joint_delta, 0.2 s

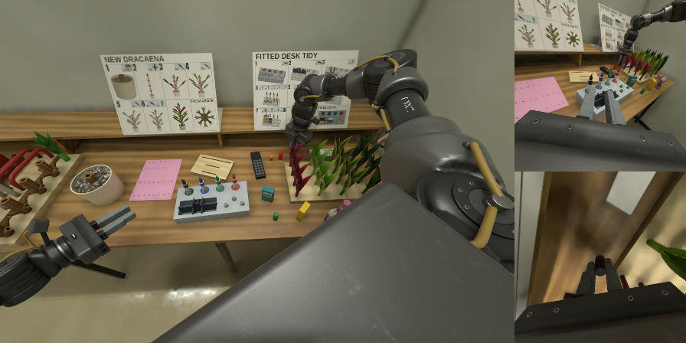R joints 92 52 -122 76 -60 12 16, 531 -496 57, -1 7 -100, -99 -17 0, 18. L joints 63 61 -98 118 4 10 -119, 486 144 196, 34 -92 -21, -94 -35 0, 19. Torso joints 710. Base. Head -32 52. Camera 114 -40 659, 52 -33 -79, -53 -85 0

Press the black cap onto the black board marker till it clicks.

R563511486531460515510482 L500500500500500500501500 B500500500
